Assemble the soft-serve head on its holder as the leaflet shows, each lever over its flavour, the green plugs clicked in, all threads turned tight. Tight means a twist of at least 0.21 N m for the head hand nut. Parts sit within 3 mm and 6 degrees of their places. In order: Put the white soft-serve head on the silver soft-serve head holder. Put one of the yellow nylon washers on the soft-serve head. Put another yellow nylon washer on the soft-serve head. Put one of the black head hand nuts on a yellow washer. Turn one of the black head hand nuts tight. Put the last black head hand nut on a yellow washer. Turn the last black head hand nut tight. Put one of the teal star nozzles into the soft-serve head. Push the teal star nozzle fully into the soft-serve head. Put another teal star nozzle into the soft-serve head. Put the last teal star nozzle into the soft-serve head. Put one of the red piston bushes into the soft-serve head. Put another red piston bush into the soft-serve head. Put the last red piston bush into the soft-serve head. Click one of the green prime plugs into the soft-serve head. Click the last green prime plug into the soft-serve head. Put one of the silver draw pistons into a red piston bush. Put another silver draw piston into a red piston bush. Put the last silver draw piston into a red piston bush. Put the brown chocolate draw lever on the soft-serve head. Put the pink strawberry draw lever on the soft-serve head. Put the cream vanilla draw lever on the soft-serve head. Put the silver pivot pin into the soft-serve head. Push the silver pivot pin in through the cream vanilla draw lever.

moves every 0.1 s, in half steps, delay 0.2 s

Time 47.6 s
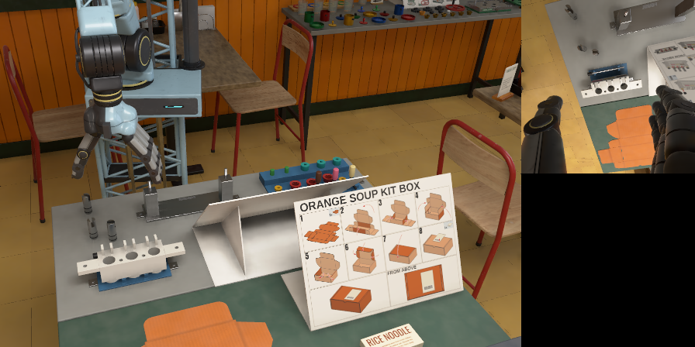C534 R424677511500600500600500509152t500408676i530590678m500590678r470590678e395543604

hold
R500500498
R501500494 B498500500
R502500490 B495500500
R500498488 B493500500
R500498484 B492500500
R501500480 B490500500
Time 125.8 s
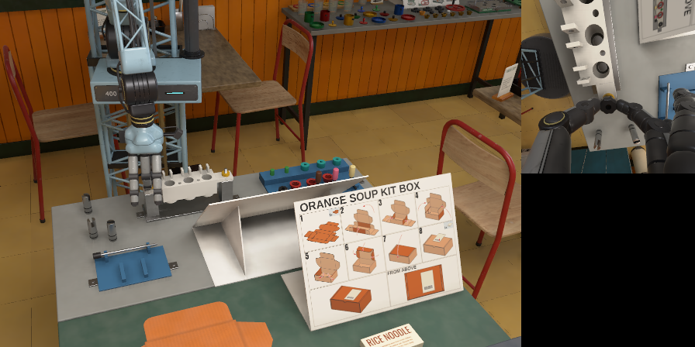C534 R430717563500600500493500400022t500477675i530610669m500522677r470609669e411548619

R500500498500602500500i500492504r500496502
R498500498500602500500r500495503
R498498498500602500500
R500500498500602500500i500495502m500479492r500496502
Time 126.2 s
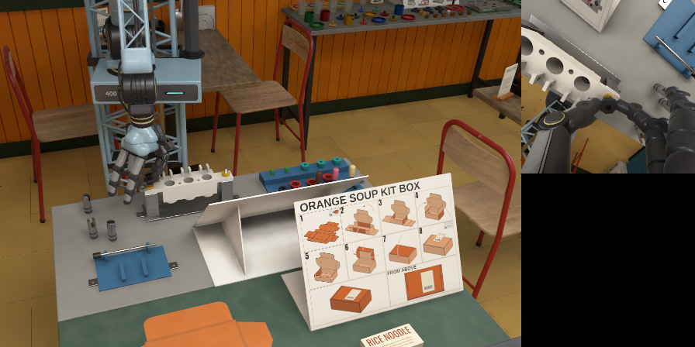C534 R430717563500600500425500433022t500476676i530599674m500522677r470602673e420548622

R500500498500602500500
R498500498500602502500
R498500498500600502500
R498500498500600500500t500515494r500498500
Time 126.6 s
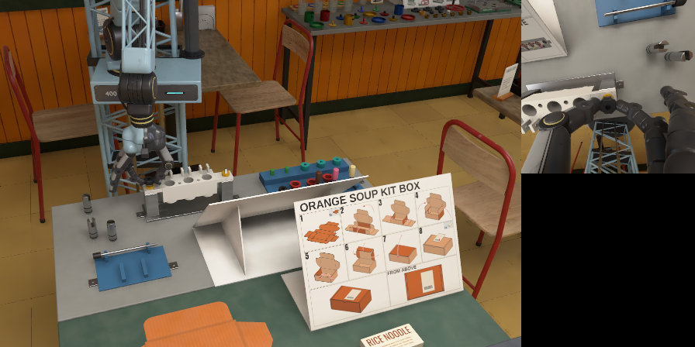C534 R430717563500600500400500504022t500476676i530595676m500522677r470598675e428549624

R498500498500594500500
R498500500500584500500
R496500499500560500500r500499501
R496500499500536500500
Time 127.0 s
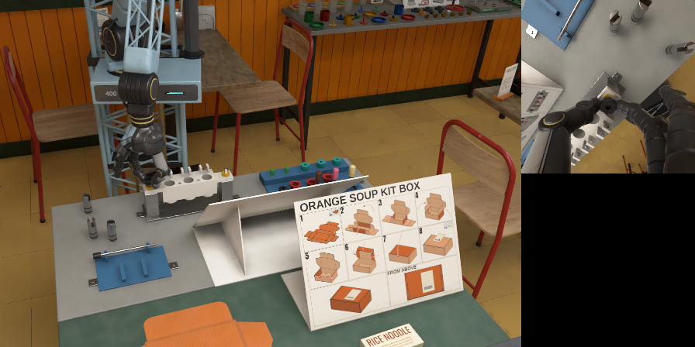C534 R430717563500600500427501568022t500476675i530595676m500522677r470596676e437550626

R496500499502516502500
hold
R496500499500500500500
hold
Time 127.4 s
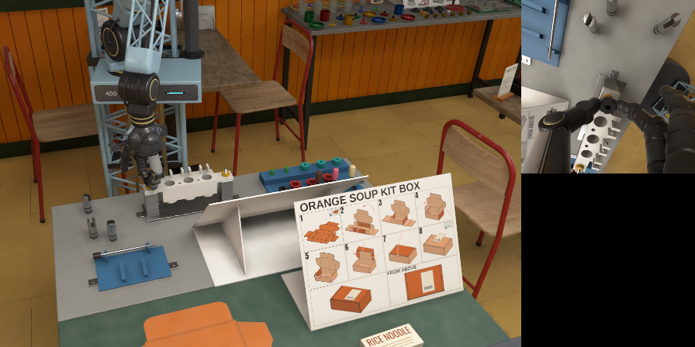C534 R430717563500600500440500580022t500476675i530595676m500522677r470595676e440551627

hold
R500500500500500500500
hold
hold
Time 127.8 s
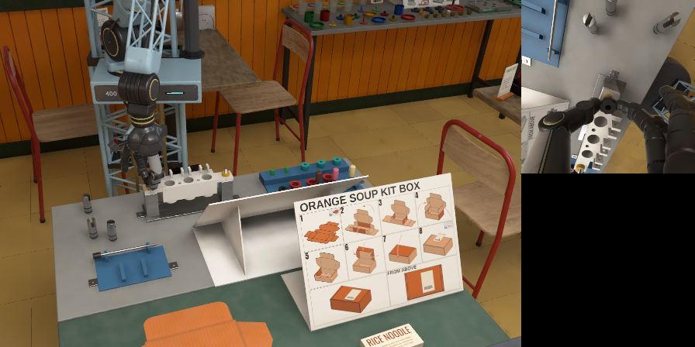C534 R430717563500600500440500580022t500477675i530595676m500522677r470595677e440551627

hold
Rt500513495m500482493
R498500500t500505499m500492498
R496500499500498500500t500499500m500500501
R496500499500488500500m500501500
R496500499500476500500t500499500
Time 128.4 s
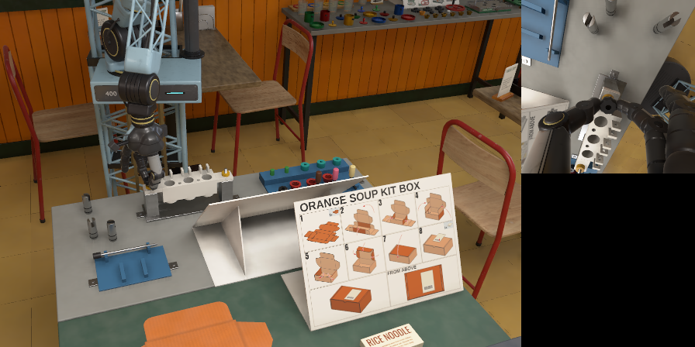C534 R430717563500600500440500580024t500476676i530595676m500523678r470595677e439551627

R498500500500454500500m500501499
R500500502500430500500t500498500m500502500
R500500502500412500500t500495500i500507497m500504500r500507496
R500498500498402500500t500494499i500518490m500504500r500517491
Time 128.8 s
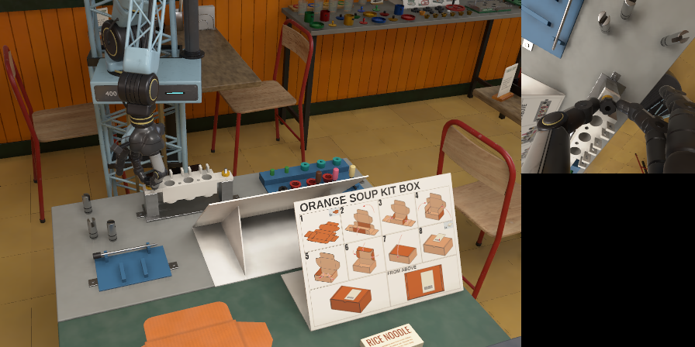C534 R430717563500600500417500555027t500474676i530595676m500524678r470595677e435550625

R500498500498398500500t500495499i500520488r500519489
R500500502500398500500t500498500i500518488r500516489
R500500500500398500500i500513490r500510492
R500498498500400500500i500509493r500510492
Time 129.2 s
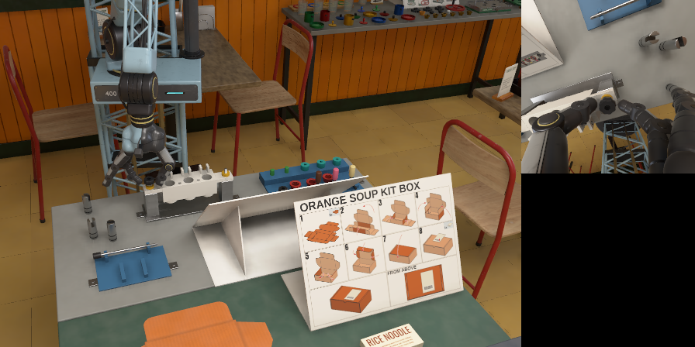C534 R430717563500600500401500483037t500468675i530615665m500528678r470613666e427549623

R498498500500400500500i500506495r500508494
R500500500500398500500m500501500
R500500502500398500500
R500500502500398500500r500501499
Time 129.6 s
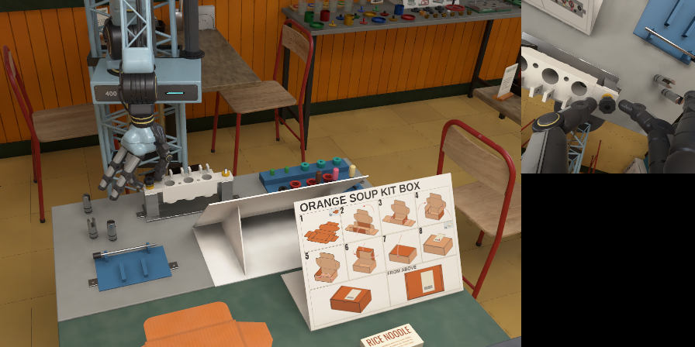C534 R430717563499600500441499419037t500468676i530624658m500528678r470624658e419548621

R500500500500398500500
R498500500500400500500
R498500500502400500500
R500500500502398500500
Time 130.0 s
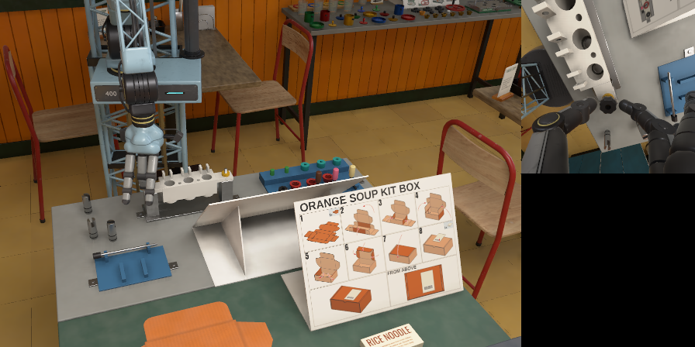C534 R430717563499600499514499401038t500468676i530624657m500529678r470623658e411548619

R500500500500398498500
R500500500500400498500
R498498500500406500500t500504500m500496500
R500500500500414500500
